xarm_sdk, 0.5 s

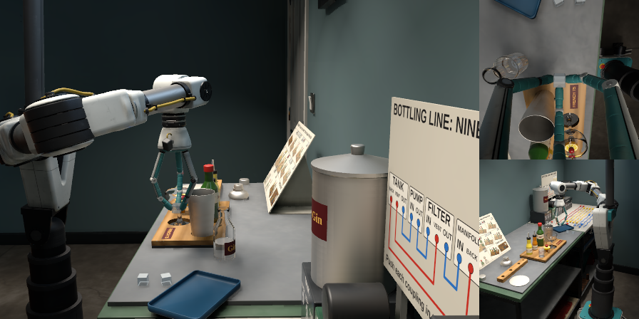R 432 -183 148, 0 -1 -100, -84 54 0, 16, tips 0 -16 199, 14 10 199, -9 5 198. Base. Camera 615 -1276 481, -2 98 -19, 100 2 -2
arm.set_servo_cartesian([432.3, -183.2, 147.8, 180.0, -0.4, -122.6])
arm.set_gripper_position(80)
arm.move_thumb(0.0, -16.3, 199.5)
arm.move_index(14.2, 9.7, 199.3)
arm.move_middle(-9.0, 5.4, 197.5)
base.move(0.0, 0.0, 0.0)

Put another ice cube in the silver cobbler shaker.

arm.set_servo_cartesian([477.9, -94.7, 183.3, 180.0, -0.2, -122.6])
arm.set_gripper_position(8)
arm.move_thumb(0.0, -8.3, 196.5)
arm.move_index(6.2, -1.3, 195.2)
arm.move_middle(-7.0, 4.5, 196.5)
base.move(0.0, -0.2, 0.0)
